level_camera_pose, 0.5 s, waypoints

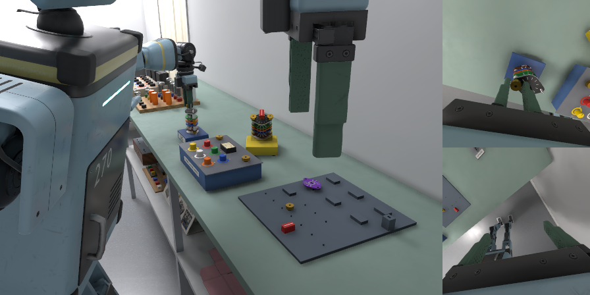R 77 106 326, 0 100 0, -2 0 -100, 110. L -150 398 1467, 1 100 0, 47 0 -88, 25. Base. Camera 547, -2 37 93, 100 4 0
R519526331500600500498500400110 L463599617501600500547500412025 B500500500

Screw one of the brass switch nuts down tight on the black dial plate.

R519527331 L463599617501600500600499501025
